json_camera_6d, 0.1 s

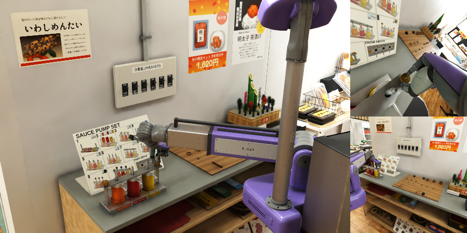R -82 213 1626, 0 93 36, 49 -32 82, 6, tips 17 28 122, 15 64 122, 7 33 70, -8 29 65, -17 31 57. Base. Camera 925, 0 -93 -36
{"arm": {"position": [-0.082, 0.213, 1.626], "rotation": [-0.874, -0.172, 0.453, 0.485, -0.315, 0.816], "gripper": 0.006, "thumb": [0.017, 0.028, 0.122], "index": [0.015, 0.064, 0.122], "middle": [0.007, 0.033, 0.070], "ring": [-0.008, 0.029, 0.065], "little": [-0.017, 0.031, 0.057]}, "base": [0.000, 0.000, 0.000]}

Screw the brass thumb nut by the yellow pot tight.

{"arm": {"position": [-0.082, 0.213, 1.626], "rotation": [-0.875, -0.171, 0.453, 0.484, -0.315, 0.816], "gripper": 0.000, "thumb": [0.022, 0.053, 0.111], "index": [0.019, 0.041, 0.116], "middle": [0.007, 0.032, 0.071], "ring": [-0.008, 0.029, 0.063], "little": [-0.016, 0.031, 0.058]}, "base": [0.000, 0.000, 0.000]}
